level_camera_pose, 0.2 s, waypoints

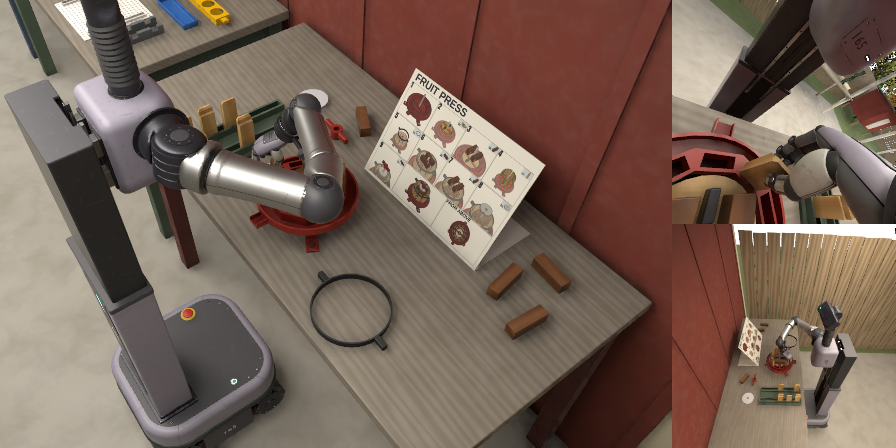R -157 1107 1099, 3 100 1, -100 3 1, 12, tips 12 25 105, 20 49 106, 5 50 105, -8 36 47. Base. Camera 1245, 0 77 64, 100 0 0
R461777525503600501400503501012t500500500i500500500m500500500r500500500 B500500500

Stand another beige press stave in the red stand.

R461777525503600501400503501014t500499500i500503500m500503500
